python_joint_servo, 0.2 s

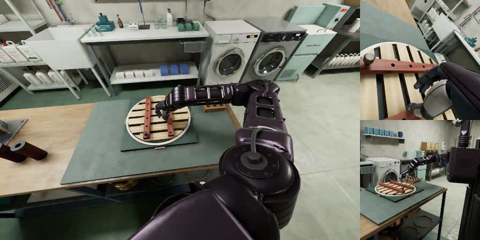R joints 62 70 -74 124 49 -59 49, 462 -220 110, 1 1 -100, 98 21 1, 25, tips 12 21 104, 20 58 106, 5 58 105, -9 34 55, -18 33 48. Torso joints 635. Base. Head -38 52. Camera 110 -50 570, 49 -38 -78, -62 -78 0
arm.servo_j([1.079, 1.224, -1.297, 2.160, 0.853, -1.022, 0.861])
arm.gripper.move(0.025)
arm.move_thumb(0.012, 0.021, 0.104)
arm.move_index(0.020, 0.058, 0.106)
arm.move_middle(0.005, 0.058, 0.105)
arm.move_ring(-0.009, 0.034, 0.055)
arm.move_little(-0.018, 0.033, 0.048)
torso.move(0.635)
base.move(0.000, 0.000, 0.000)
head.move(-0.668, 0.900)

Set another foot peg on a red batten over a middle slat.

arm.servo_j([1.059, 1.326, -1.277, 2.081, 0.906, -0.958, 0.822])
arm.move_middle(0.005, 0.059, 0.105)
